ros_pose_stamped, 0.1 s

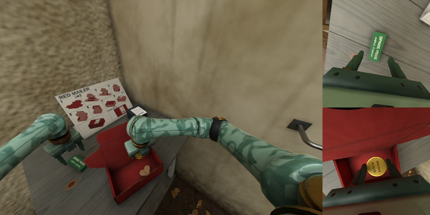R 471 -78 109, 28 6 -96, 16 -99 -2, 54. L 614 210 79, 5 6 -100, 63 -77 -1, 71. Base. Head -26 34. Camera 160 -38 556, 75 -36 -56, -43 -90 0
right_pose: {position: {x: 0.4710, y: -0.0777, z: 0.1094}, orientation: {x: -0.986, y: -0.078, z: -0.143, w: 0.019}}
right_gripper: {position: 0.0544}
left_pose: {position: {x: 0.6143, y: 0.2096, z: 0.0793}, orientation: {x: -0.941, y: -0.335, z: -0.034, w: 0.017}}
left_gripper: {position: 0.0706}
base: {forward: 0.0000, left: 0.0000, turn_left: 0.000}
head: {pan: -0.448, tilt: 0.588}

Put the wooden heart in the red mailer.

right_pose: {position: {x: 0.4743, y: -0.0767, z: 0.0819}, orientation: {x: -0.986, y: -0.079, z: -0.143, w: 0.019}}
right_gripper: {position: 0.0444}
left_pose: {position: {x: 0.6183, y: 0.2146, z: 0.0497}, orientation: {x: -0.943, y: -0.331, z: -0.034, w: 0.017}}
base: {forward: 0.0000, left: 0.0001, turn_left: 0.000}
